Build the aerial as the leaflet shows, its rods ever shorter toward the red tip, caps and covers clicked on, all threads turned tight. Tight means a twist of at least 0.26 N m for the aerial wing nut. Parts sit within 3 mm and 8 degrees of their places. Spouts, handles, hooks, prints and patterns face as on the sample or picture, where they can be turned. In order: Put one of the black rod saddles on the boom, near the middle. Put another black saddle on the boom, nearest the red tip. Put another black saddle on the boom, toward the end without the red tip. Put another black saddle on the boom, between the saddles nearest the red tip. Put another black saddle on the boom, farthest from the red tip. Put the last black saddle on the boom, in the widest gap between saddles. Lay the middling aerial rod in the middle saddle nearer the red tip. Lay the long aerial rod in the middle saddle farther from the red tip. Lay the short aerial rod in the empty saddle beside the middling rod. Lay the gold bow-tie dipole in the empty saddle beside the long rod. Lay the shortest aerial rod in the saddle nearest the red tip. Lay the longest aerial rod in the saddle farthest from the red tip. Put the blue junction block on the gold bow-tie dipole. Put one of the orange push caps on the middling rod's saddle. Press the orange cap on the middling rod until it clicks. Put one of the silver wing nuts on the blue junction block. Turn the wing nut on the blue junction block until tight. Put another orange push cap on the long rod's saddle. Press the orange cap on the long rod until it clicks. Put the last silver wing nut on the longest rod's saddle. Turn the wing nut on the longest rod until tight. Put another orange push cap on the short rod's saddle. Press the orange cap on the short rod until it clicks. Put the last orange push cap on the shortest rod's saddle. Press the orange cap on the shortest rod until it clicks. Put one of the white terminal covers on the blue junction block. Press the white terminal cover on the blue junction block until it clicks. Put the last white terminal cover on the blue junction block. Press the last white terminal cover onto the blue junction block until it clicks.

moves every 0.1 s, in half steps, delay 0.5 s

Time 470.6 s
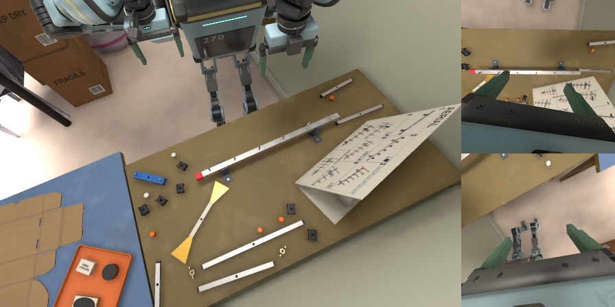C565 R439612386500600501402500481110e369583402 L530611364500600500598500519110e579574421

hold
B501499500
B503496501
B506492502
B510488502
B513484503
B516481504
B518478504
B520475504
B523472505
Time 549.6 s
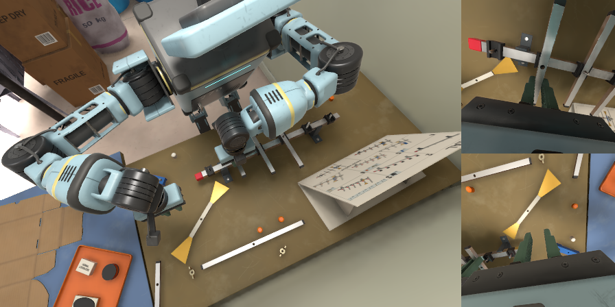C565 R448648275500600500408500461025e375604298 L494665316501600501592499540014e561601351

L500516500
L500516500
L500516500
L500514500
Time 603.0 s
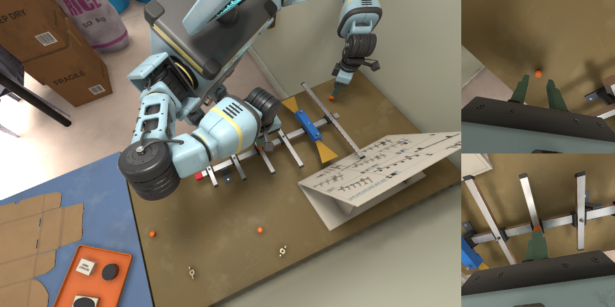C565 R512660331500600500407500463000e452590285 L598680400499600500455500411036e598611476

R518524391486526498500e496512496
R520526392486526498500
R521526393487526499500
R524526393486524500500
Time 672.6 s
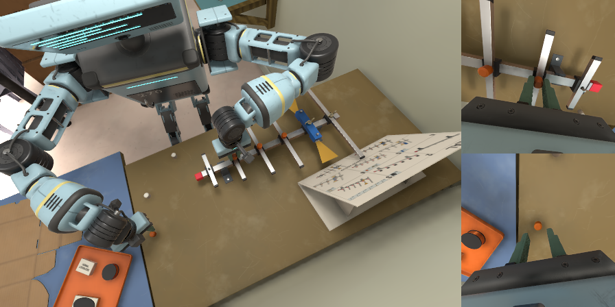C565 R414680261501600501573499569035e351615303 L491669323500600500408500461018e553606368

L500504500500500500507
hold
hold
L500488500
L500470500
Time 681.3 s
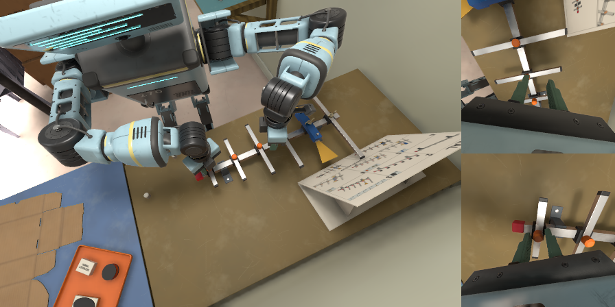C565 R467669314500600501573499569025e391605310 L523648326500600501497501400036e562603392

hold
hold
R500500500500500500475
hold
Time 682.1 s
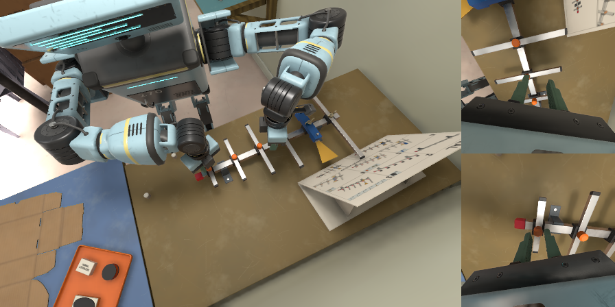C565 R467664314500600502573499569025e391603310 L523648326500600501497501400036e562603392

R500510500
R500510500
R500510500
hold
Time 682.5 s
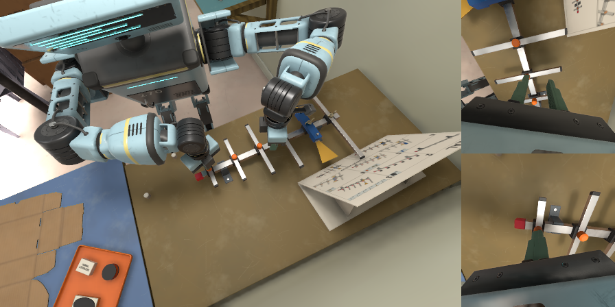C565 R467664314500600502573499569000e391603310 L523648326500600501497501400036e562603392

L501500498
hold
hold
R500514500
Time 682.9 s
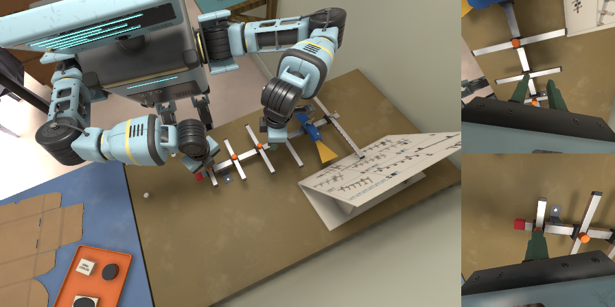C565 R467666314500600501573499569000e391604310 L523648326500600501497501400036e562603392

R500518500
R500524500
R500530500
R500534500
R500538500
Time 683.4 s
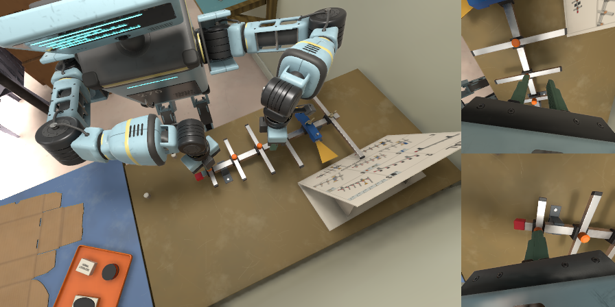C565 R467666314500600501573499569000e391604310 L523648326500600501497501400036e562603391

R500538500
hold
hold
R500514500
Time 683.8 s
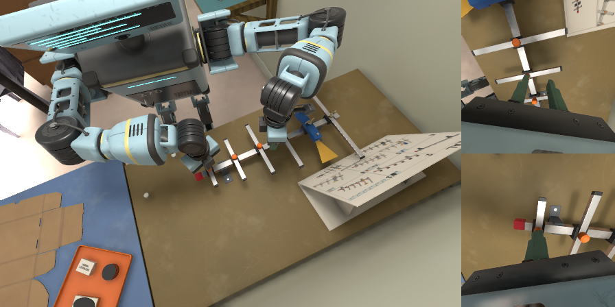C565 R467666314501600501573499569000e391604310 L523648326500600500497500400036e562603391

R500496500
R500490500
hold
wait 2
R494478498500502500500
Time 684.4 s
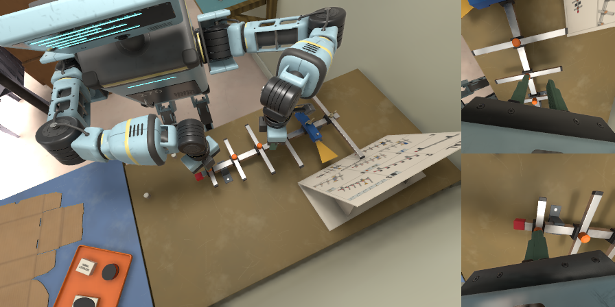C565 R467666314500600501573499569000e391604310 L523648326500600501497501400036e562603391

R482456497 L496500501
R452454492500506500500 L476494503500504500500
R423464485500510500536 L450490506500508500500
R406472480500512500500 L422498508500510500500
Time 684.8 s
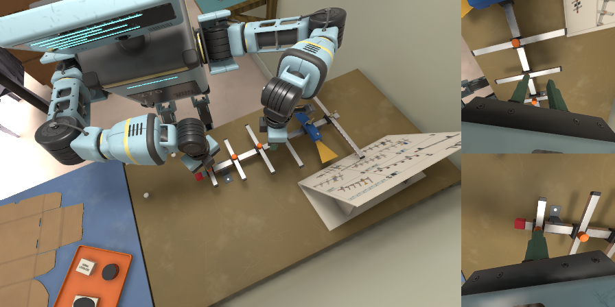C565 R467665314500600501573499569000e391603310 L523648326500600501497501400036e562603391

R401478481500512500500 L405512511500510500500
R403482482502512501500 L399522512500512500500
R403482482501512502500e404486499 L396528513500512500500e468478438
R401484481499510502500e405486505 L396530513502512501500e462478432
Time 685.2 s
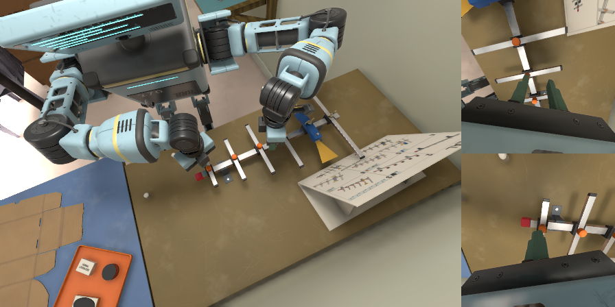C565 R457656312500600501576499565003e381598308 L518647327500600500494500400036e561602389

R401486483500510500500e403494511 L396528513501514502500e455482428
R401488481502512501500e402500515 L397530511499514502500
R399488481501512502500 L399534512500512500500
R399488481499512502500 L399534512500512500500
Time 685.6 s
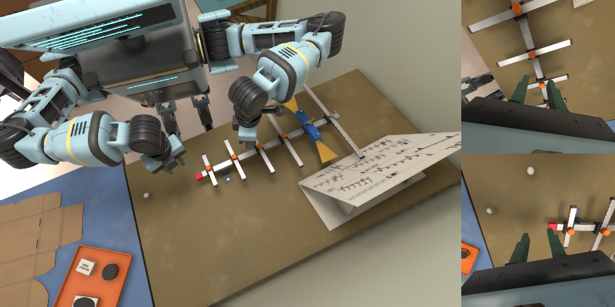C565 R436651308500600501581499558036e359595306 L496651329501600500485500401036e556598377

R401488481500512500500 L398534513499512502500
R401490481500510500500 L399536512499514502500
R401492483500510500500 L400538512501514502500e409502433
R401492481499512502500 L400540512500512500500e402504437
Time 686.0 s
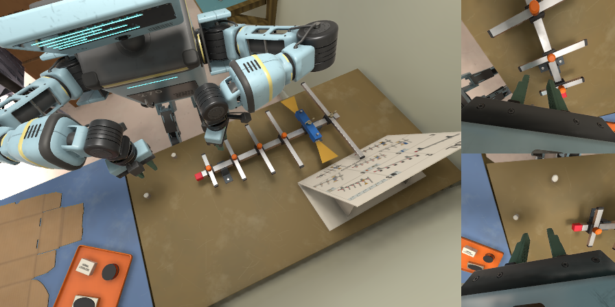C565 R417649305500600501585499552036e338594310 L476657332501600500476501403036e544595361

R399494481499512502500 L400542512500512500500
R401496481500512500500e431516550 L407542510499512502500
R401498481502512501500e434516553 L420542510499510502500
R407502483500510500500 L441540508499508502500
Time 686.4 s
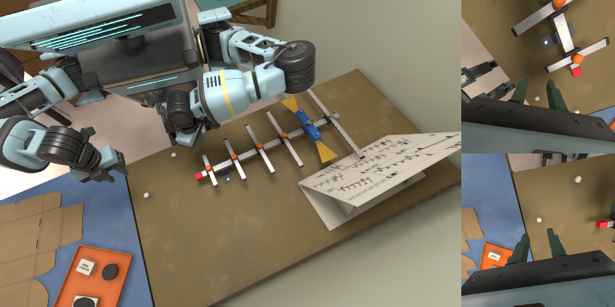C565 R395647301500600501589499545036e318598317 L454665334501600500467501406036e526595344

R417506486499508502500 L463534504500506500500
R439512488499508502500 L483520501500504500500
R461518492
R480512496500504500500
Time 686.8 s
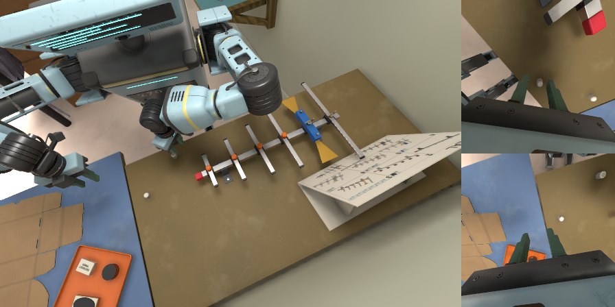C565 R373645296501600501593499536036e302601328 L433674337501600500459501409036e505599334

R496504499
hold
hold
R500500500
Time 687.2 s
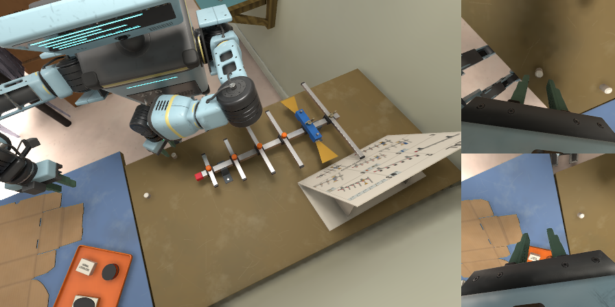C565 R357647294500600501595499530036e294606336 L426680338501600500455501411036e499602331

hold
L500510500
L501528498
L501542498
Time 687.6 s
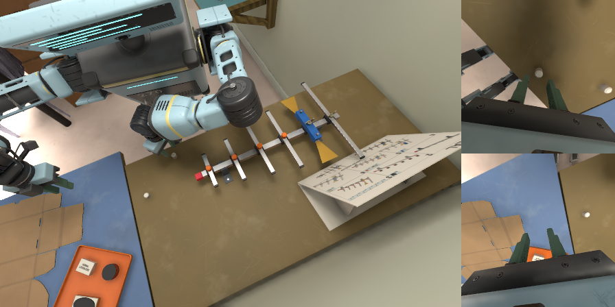C565 R356648293501600501596499529036e294606336 L426680338501600500455501411036e499602331

L502544499
L500538500
L500530500
L500518500
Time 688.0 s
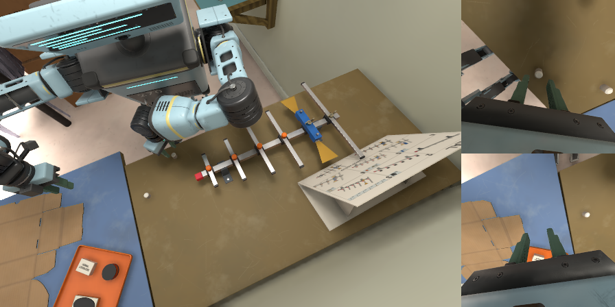C565 R356648293500600501596499529036e294606336 L426683338501600500455501411036e499604331

L500508500
hold
hold
L500500500500500500464
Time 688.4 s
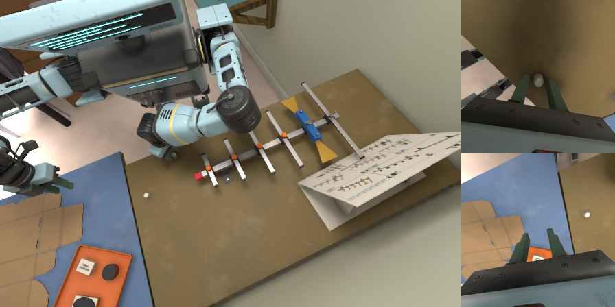C565 R356648293500600501596499529036e294606336 L426691337501600500455501411036e498609330

hold
hold
hold
hold
hold
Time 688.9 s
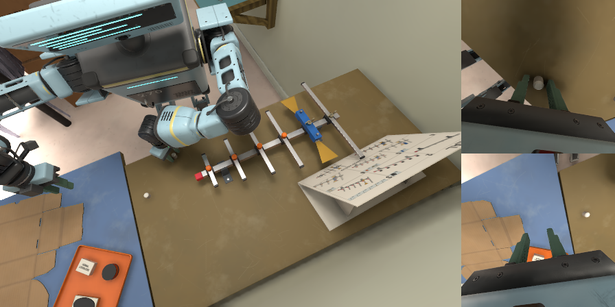C565 R356648293501600501596499529036e294606336 L426692337501600500455501411036e498610330

R518496501500498500500 L500472500
R541494502500496500500 L504446499
R562510504500496500500 L528432498e535452517
R575530506500496500500e542488458 L554428495
R582544506500496500500e550494452 L575436493
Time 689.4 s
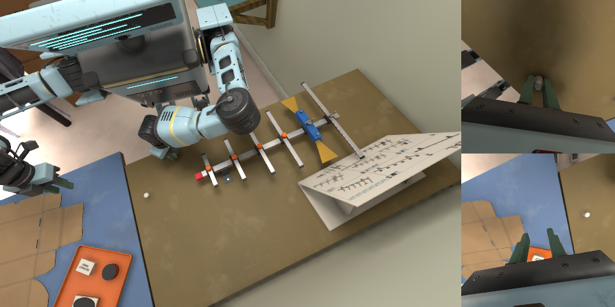C565 R356648293501600501596499529036e294606336 L426691338501600501455501411018e498610330

R584548504500494500500e552500451 L589450495
R582554506500494500500e558504451 L597462497
R580556505500496500500e560508453 L601468499
R578558504500496500500e561512456 L601472503
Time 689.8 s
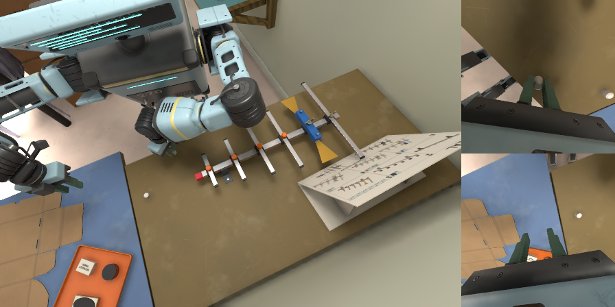C565 R368651294500600501595499532036e301604329 L432678337501600500455500411018e506601333

R574558505500494500500 L601474505
R565558505 L602478507
R555556504499496498500 L603480510
R537546501499496498500 L602482514
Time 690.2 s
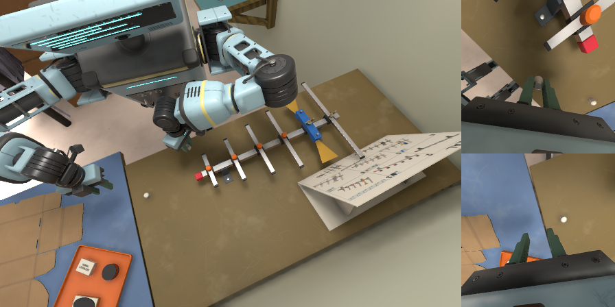C565 R386662295500600501594500535036e313605318 L452669336500600500455500411018e527596345

R520536502 L602482516
R508520500500498500500 L601484519e559518605
L600484521
R500500500 L599486523
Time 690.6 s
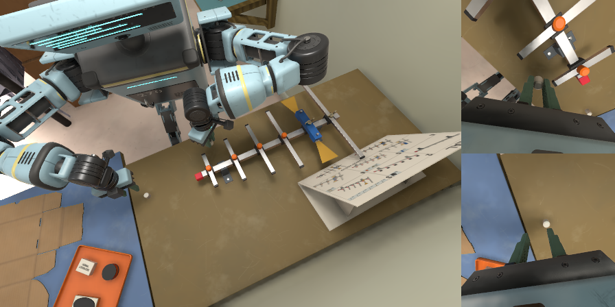C565 R400675296500600501592500539036e326609310 L475664338500600501455500411018e547598363

L601488526
L602488528
L601488532
L598490535
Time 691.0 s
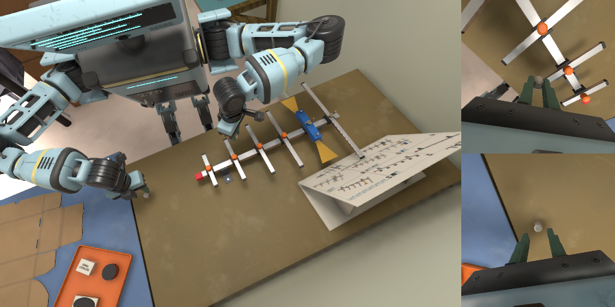C565 R403680296500600501592500540036e329612309 L500659342500600501455500411018e561603386

L597494537
L597496539
L594496542
L587500545
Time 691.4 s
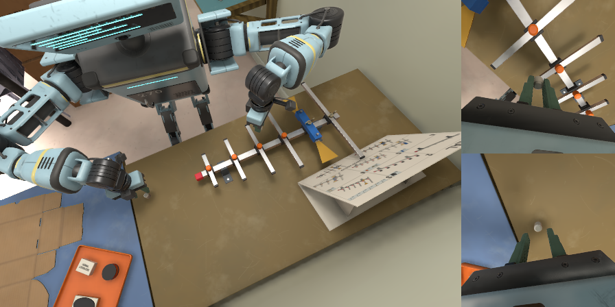C565 R403680296500600501592500540036e329612309 L519657348499600501455500411018e566612409

L577506544
L558512536
L539516524
L517512511
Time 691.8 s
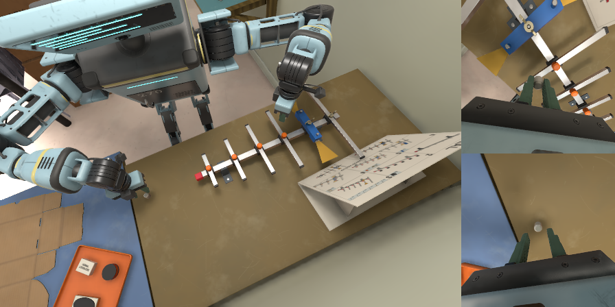C565 R403680296500600501592500540036e329612309 L540656357499600500455500411018e565621428

hold
L500500500
hold
hold
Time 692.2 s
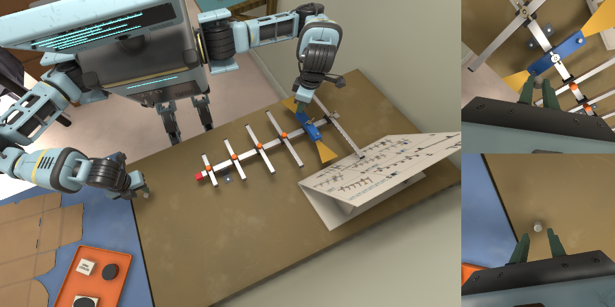C565 R403680296500600501592500540036e329612309 L553658365500600501455500411018e562626438

L500506500
L500514500
L500516500
L501512498
L498512499
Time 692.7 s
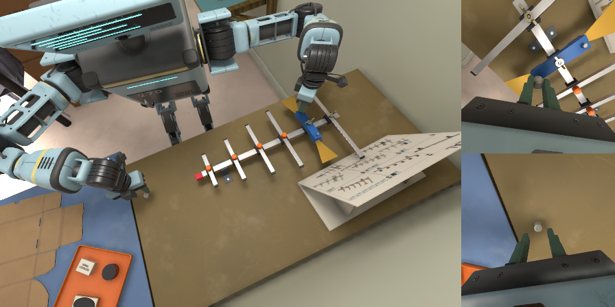C565 R403680296500600501592500540036e329612309 L554659366500600501455501411018e562626439

L500512500
L500512500
L500512500
hold
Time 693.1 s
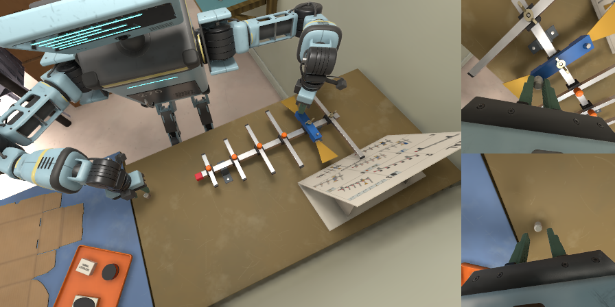C565 R403680296500600501592500540036e329612309 L554662365500600501455500411018e561626440

hold
L500504500500500500510
L500504500500500500507
hold
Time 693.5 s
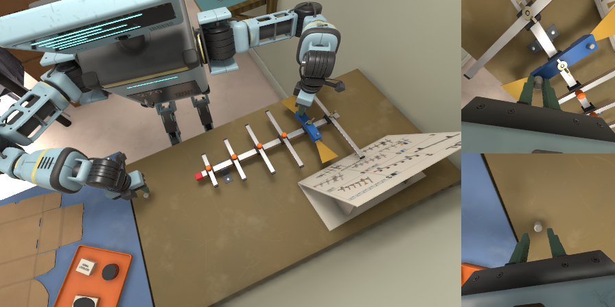C565 R403680296500600501592500540036e329612309 L554664366500600501455500411018e561626440

hold
L500494500
L500474500
L501458498
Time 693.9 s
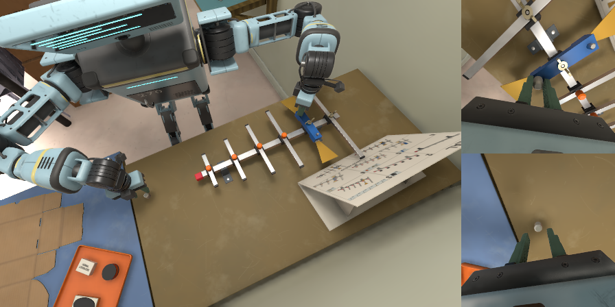C565 R403680296500600501592500540036e329612309 L554665366500600501455500411028e561626440

L501468498
hold
hold
L500502500500500500475
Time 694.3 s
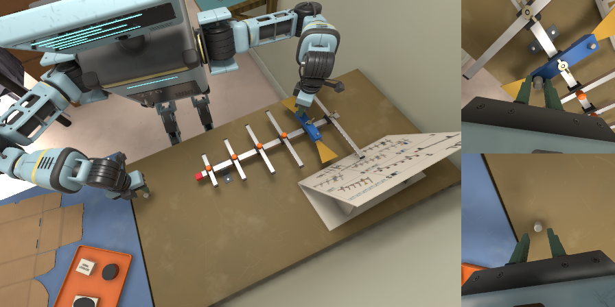C565 R403680296500600501592500540036e329612309 L554661366500600500455500411025e561626440

hold
hold
hold
hold
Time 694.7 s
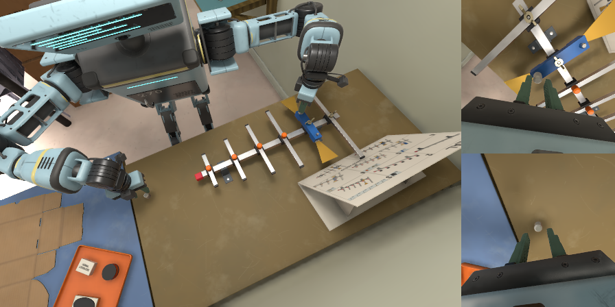C565 R403680296500600501592500540036e329612309 L554658365500600500455500411025e562625439

L500504500
L500508500
L500510500
L500510500
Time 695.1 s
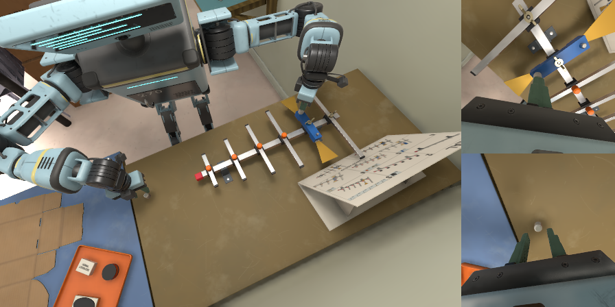C565 R403680296500600501592500540036e329612309 L554659365500600500455500411000e562625439

hold
hold
L502514501
R500500500 L502518501
L502524501
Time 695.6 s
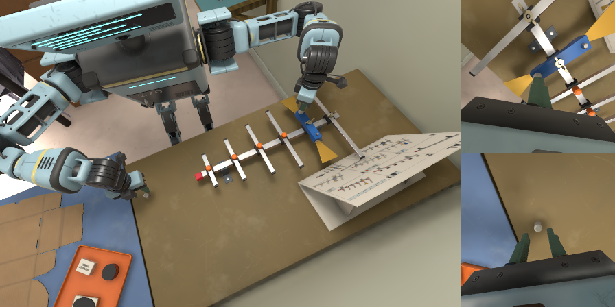C565 R403680296500600501592500540036e329612309 L554660365500600500455500411000e561625439

L502528501
L500532500
L500536500
L500538500503500503500
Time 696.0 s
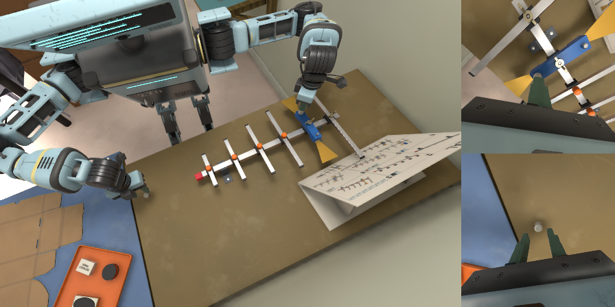C565 R403680297500600501592499540036e329612309 L554660365500600500455500411000e561625439

hold
hold
L500514500
L500494500
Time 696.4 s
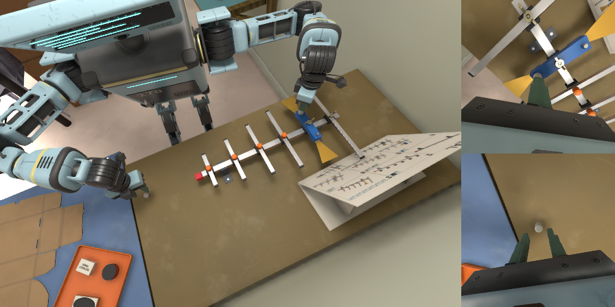C565 R403680297500600501592499540036e329612309 L554660365501600499455500411000e561625440

L500490500
hold
hold
hold
